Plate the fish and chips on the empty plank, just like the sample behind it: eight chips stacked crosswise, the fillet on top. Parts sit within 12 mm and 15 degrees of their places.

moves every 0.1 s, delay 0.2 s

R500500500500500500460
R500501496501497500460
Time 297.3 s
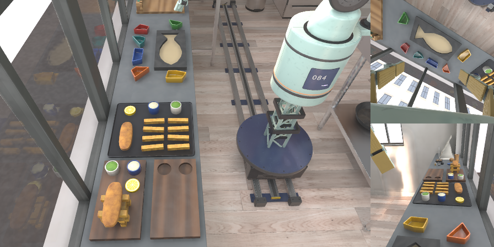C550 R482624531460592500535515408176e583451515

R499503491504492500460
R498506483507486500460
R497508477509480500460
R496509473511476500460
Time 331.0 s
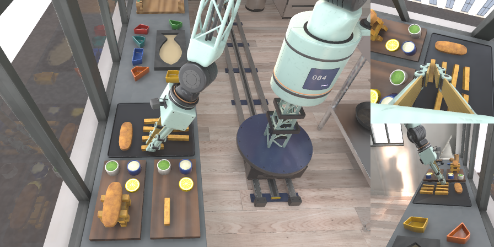C550 R468689388455589495489500599015e543504420

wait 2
R500489499500498500500
R502477495500494501500
R509471482500484499500
R515474467501475496500
R518482458501470496500
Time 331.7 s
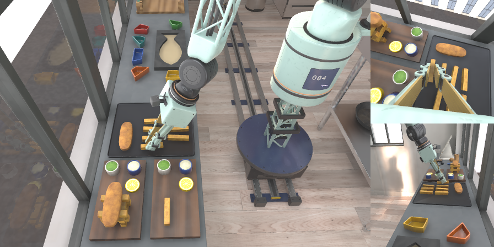C550 R469684387455589494485500599015e545501421

R519489455501469496500
R518495458501471497500
R516495460500472498500
R516493459499472498500
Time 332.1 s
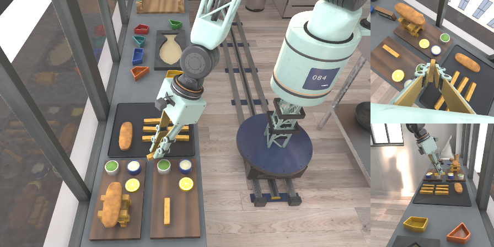C550 R476676371464591479447499585015e550495423

R515494457498471499500
R516495456497470500500
R517496457497471500500
R517500457496472500500
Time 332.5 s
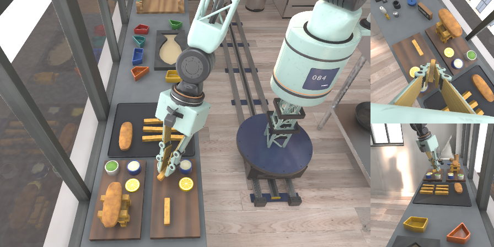C550 R485674352478592467414499551015e551496419

R517504458495472499500
R515509465495476499500
R511511474496482499500
R507510483497489500500
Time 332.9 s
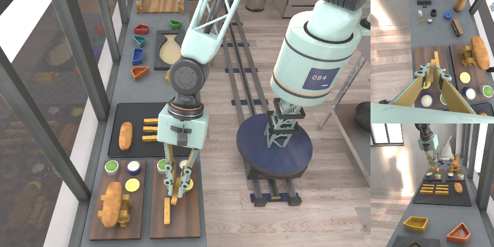C550 R492675334494591458401499513015e549503414

R503508490498495500500
R502504496498498499500
hold
hold
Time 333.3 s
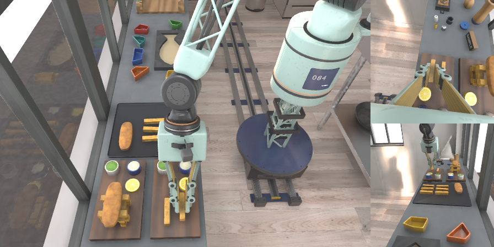C550 R495679328500590456400500499015e547507411

hold
R500508499
R500515498
R500516498
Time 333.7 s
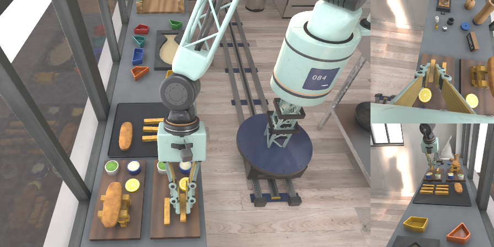C550 R495679328501589455400500498015e546508412

R500510500
R500505501
R500503500500500501511
hold
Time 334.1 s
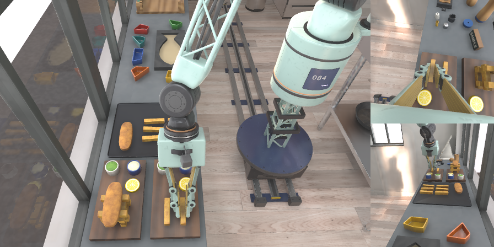C550 R495685328501589455400500498015e544512410

R501501500500500500500
hold
hold
hold
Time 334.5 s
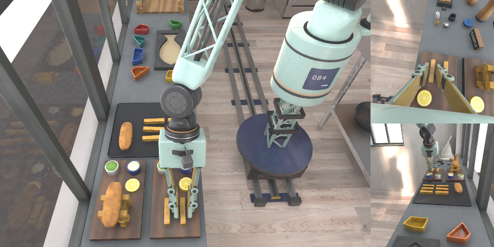C550 R495686328501589455400500498026e544512409

hold
R499491503500502500500
R499482509500506500500
R500477521502514500500
R500480530505523499500
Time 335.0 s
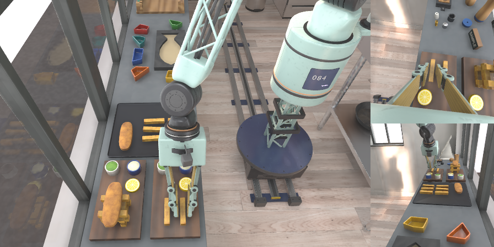C550 R495683328500589455400500501026e545511410

R500487537506527499500
R500494539506528499500
R501499539505529498500
R502502538504528499500
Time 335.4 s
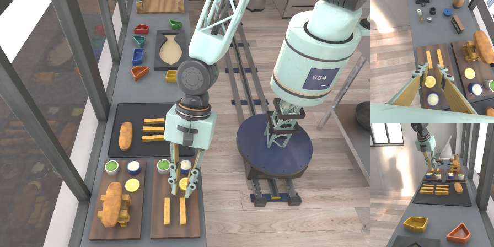C550 R495675342487591462406500534026e552499415

R502504539503528499500
R502505540502529500500
R503505541501530501500
R504506542501529502500
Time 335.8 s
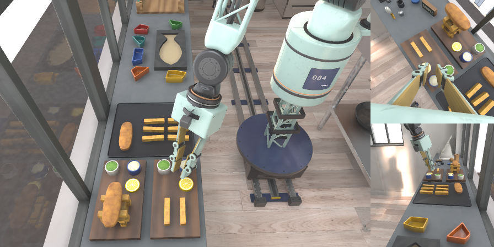C550 R494674357475593472428501570026e557492418

R503507543500528503500
R502506543500527505500
R502506546500527506500
R502508549500527507500
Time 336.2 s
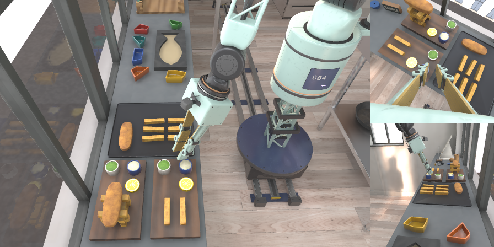C550 R494675377462591486468502595026e560489419

R500509544501522507500
R500509533502516506500
R500509522502511504500
R501507513502506502500
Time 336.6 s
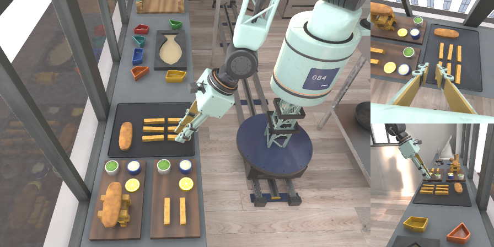C550 R495678394451587498499502600026e559491418

R501505507502503501500
hold
hold
hold
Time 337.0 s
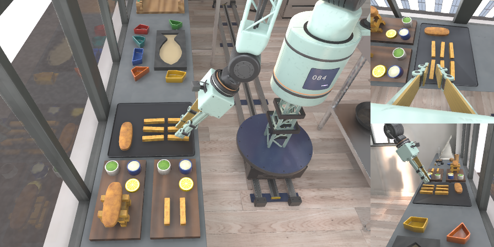C550 R495680398449586502505501600026e558492416

R497508501
R493517502
R492520502
R495516501
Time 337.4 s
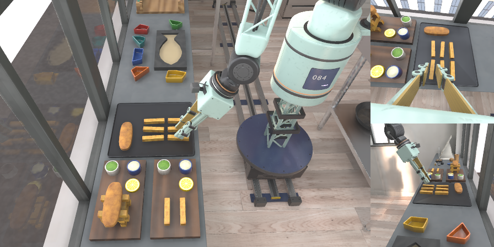C550 R493684399449586502505500600026e556496415

R498509500500500500500
R499505500500500500487
hold
R499501500
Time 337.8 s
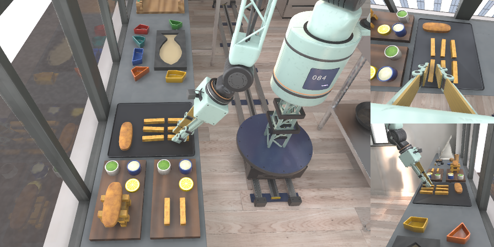C550 R492689399450586503505500600026e553500413

hold
hold
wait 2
R500490499
R500479495
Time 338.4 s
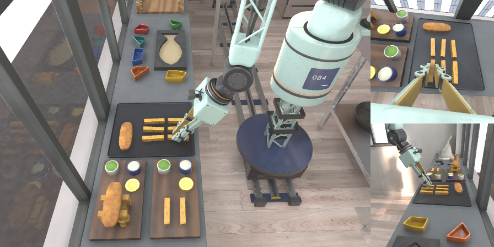C550 R492689399449586503505500600015e552500413

R500472481
R499473465500499500500
R499481453501498500500
R499488447
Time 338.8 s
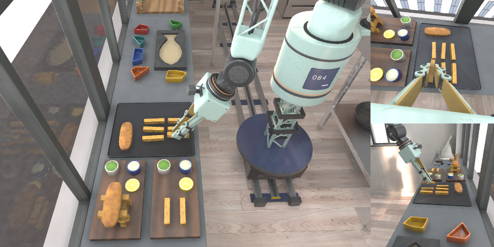C550 R492680393449586502505501600015e560493414

R499494444500499500500
R499494444499498500500
R499494445
R498495445499498501500
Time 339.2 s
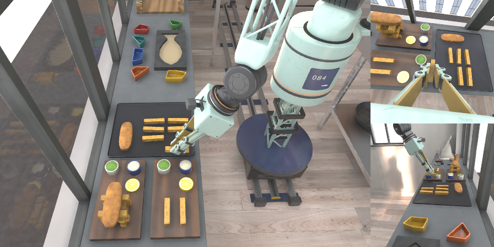C550 R491675373450586503503499600015e565494407

R498495444499498501500
R498495444499498501500
R498498446498497501500
R498501448
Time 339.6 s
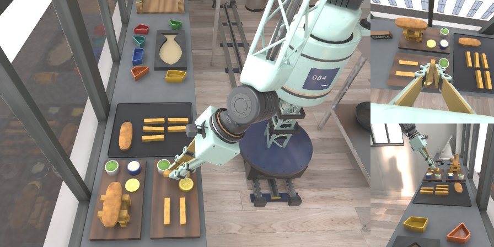C550 R491673349450587502502499600015e571499397

R498504459498498501500
R497506470
R498505483
R499504490
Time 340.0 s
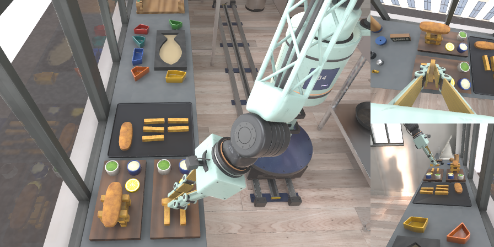C550 R491673327450587501500499600015e573507388

R499502496
R499501499499499500500
hold
hold
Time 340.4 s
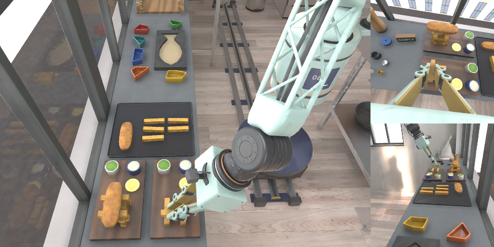C550 R490675322450586500499500600015e573511385

R500507500
R500514499
R499515499
R500510499
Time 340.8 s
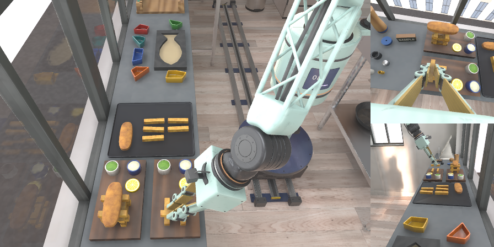C550 R490677322450587499498500600015e573513384

R500504500
R500503500500500500511
hold
hold
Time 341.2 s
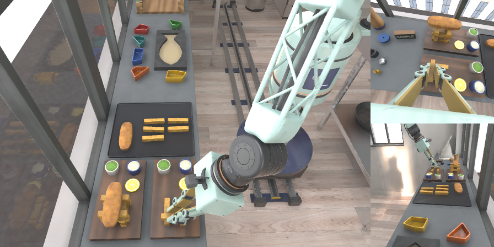C550 R490681322450586499498500600015e572515383

hold
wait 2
R502492501
R504483503
R503477516500499500500
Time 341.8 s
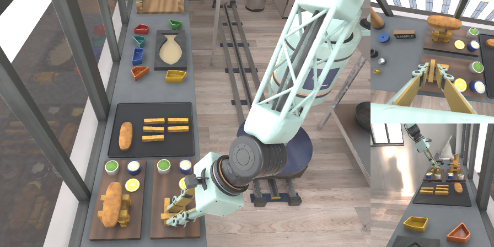C550 R490681322450586499498500600026e572514384

R498480531
R492488543
R488496547500499500500
R485502549
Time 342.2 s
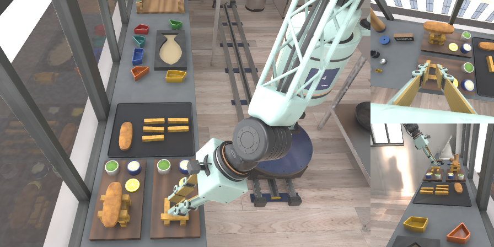C550 R491673329449586498497500600026e573506389

R485504550
R486504549501500499500
R486504550
R485504550501500500500
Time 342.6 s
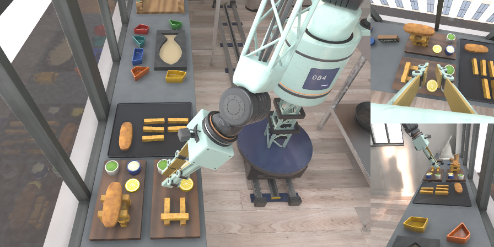C550 R485673349449586497496501600026e567499400

R485505549501499500500
R486505549
R486505549501500500500
R487507547
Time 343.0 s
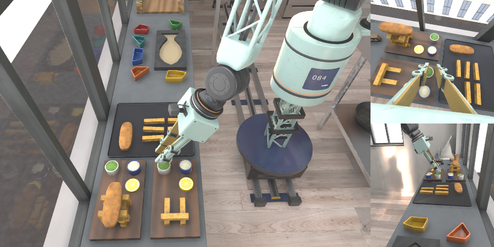C550 R478675373450586496494501600026e557495414

R488508544501500500500
R490509534
R494509523
R496507513
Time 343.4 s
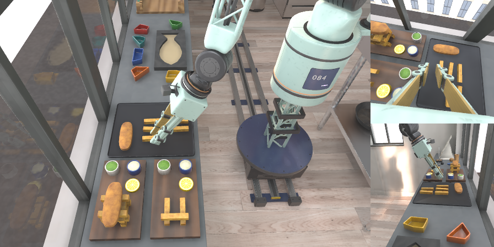C550 R472677393450586495493501600026e549495424

R498504508501500501500
R499502504
hold
hold
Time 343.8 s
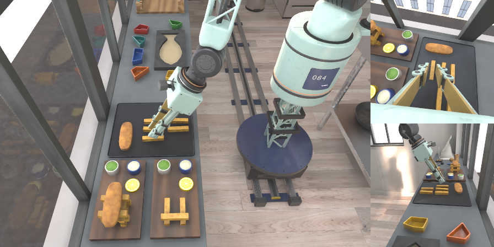C550 R471680398449586495493501600026e546496426

hold
R498508500
R496517500
R494520500
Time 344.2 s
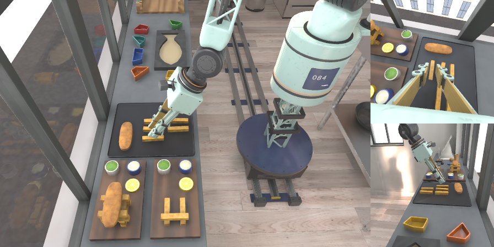C550 R471680398449586496493500600026e546496425

R495516500
R497509500500500500500
R499505500500500500488
hold
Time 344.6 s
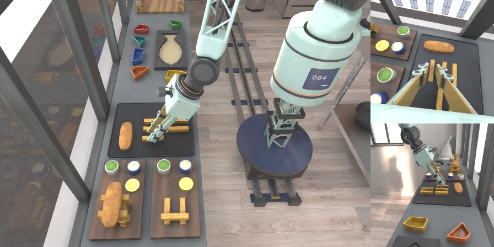C550 R469687398449586496493500600026e542502423

R500501500
hold
hold
hold
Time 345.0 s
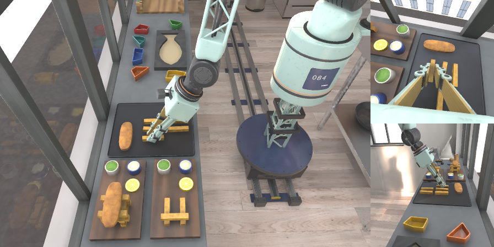C550 R469689398449586496493500600015e541503423

hold
R500492499
R501482497
R505473486
R509472473500501500500
R513478461
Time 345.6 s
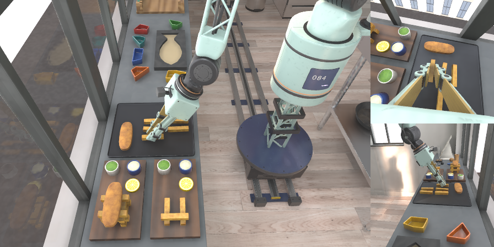C550 R469683397449586496493500600015e545498424

R515486454501501500500
R516493451501501500500
R517495451500502500500
R516495451
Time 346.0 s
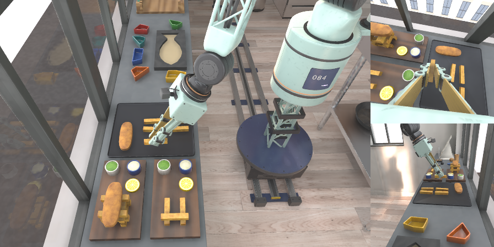C550 R474675380449586497494500600015e556496414

R516495451
R516495451499501500500
R516496451
R515499453
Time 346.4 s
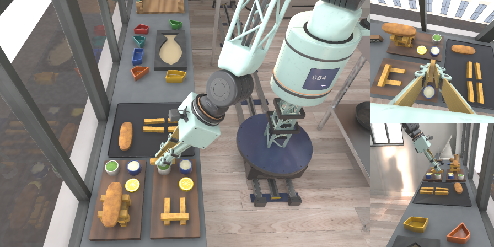C550 R481673361449586499496499600015e563498406

R514501456499500500500
R511503466
R507506477
R503506487
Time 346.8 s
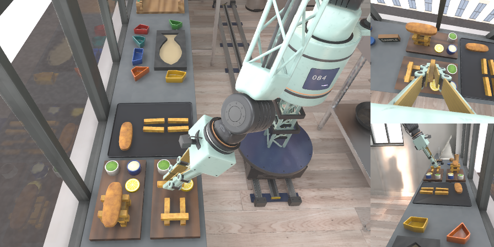C550 R488673339450586500498499600015e571504393

R502503491
R502501496499500500500
R500501499499500500500
hold
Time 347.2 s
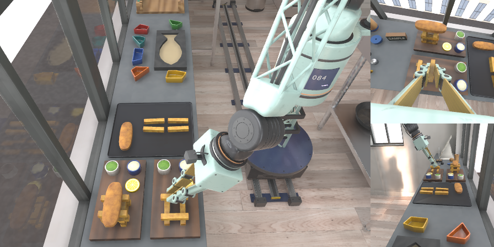C550 R490675334449586500498499600015e572506390

hold
R500507500
R500514499
R500516499
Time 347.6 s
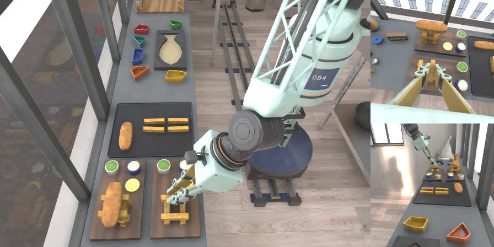C550 R490675333449586499498500600015e571507390

R501510500
R501504500
R500502500500500500511
hold
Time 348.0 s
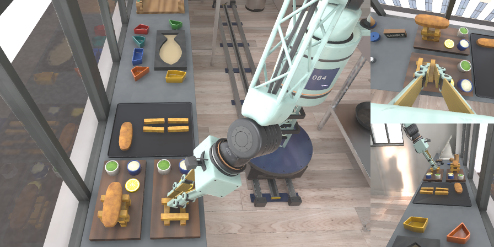C550 R490681333449586499498500600015e570510388

hold
hold
hold
hold
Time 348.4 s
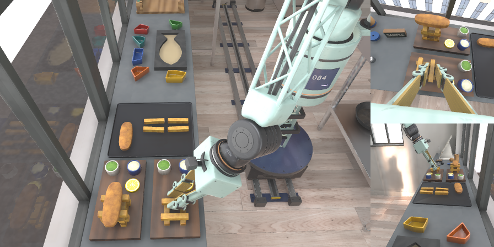C550 R490681333449586499498500600026e570510388

R503491501
R506482504
R508477520
R506481536
R504490549500499499500
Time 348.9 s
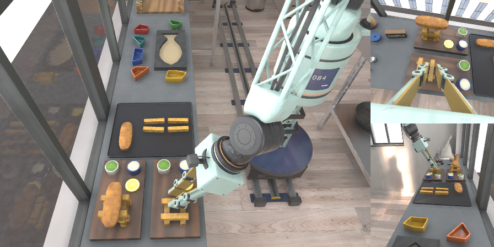C550 R491677334449586499498500600026e572507390

R503498554
R501504556
R500505555501500500500
R500505556
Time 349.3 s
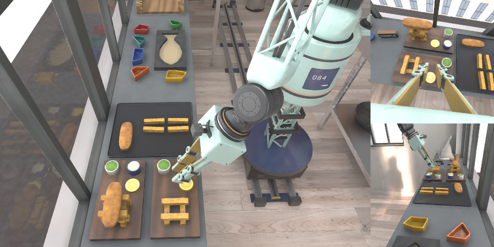C550 R494672356449586497496501600026e570494403

R500505557502500499500
R501505557
R501506556
R500508554
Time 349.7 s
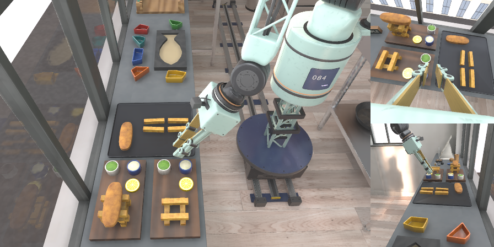C550 R494674380449586496495501600026e564490414

R500509551501500500500
R500510541
R501509530
R501507518
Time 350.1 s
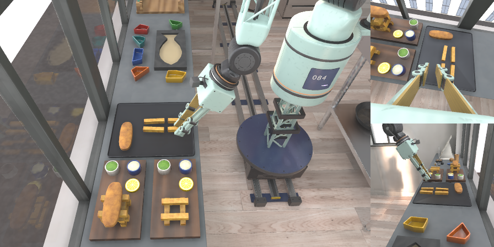C550 R494677402450586496494502600026e556489423

R499505510
R500503504
hold
R501500500501500499500
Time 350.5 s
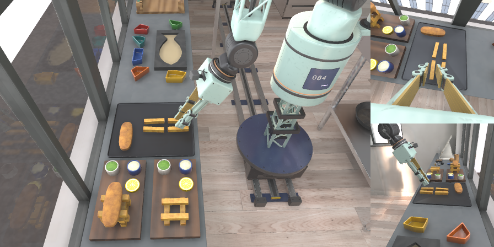C550 R494680409449586496494501600026e553491425

R500500500
hold
R499502500
R498509500
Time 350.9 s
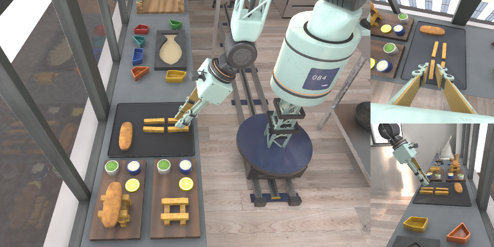C550 R494680409450587497494500600026e553490425

R495517500
R494519500
R495516500
R498510500
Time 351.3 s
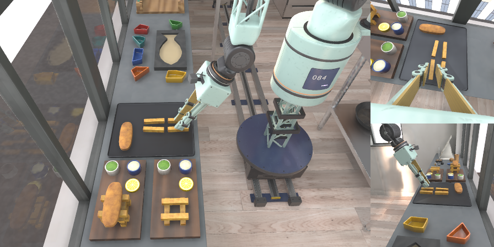C550 R493685409450587497495500600026e549496423

R499505500500500501487
R500501501
R499501500500500500500
hold
